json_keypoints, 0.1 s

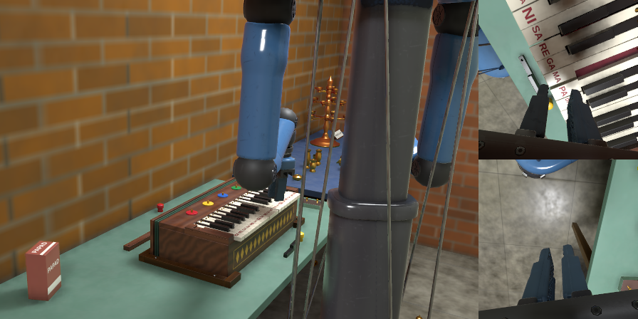R 404 -159 186, 0 0 -100, 24 97 0, 15. L 326 147 165, 3 4 -100, 89 46 4, 26. Base. Camera -1137 321 677, 96 -4 -27, -3 -100 4
{"right": {"points": [404.5, -158.6, 306.2, 400.2, -175.5, 186.2, 408.7, -141.7, 186.2]}, "left": {"points": [322.7, 142.3, 285.0, 346.3, 157.4, 166.1, 305.1, 136.3, 164.3]}, "base": [0.0, 0.0, 0.000]}

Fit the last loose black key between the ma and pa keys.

{"right": {"points": [404.6, -158.6, 306.2, 400.3, -175.5, 186.2, 408.8, -141.6, 186.2]}, "left": {"points": [316.4, 125.8, 282.2, 338.0, 143.9, 163.3, 300.8, 116.3, 161.4]}, "base": [-0.1, 0.0, 0.000]}
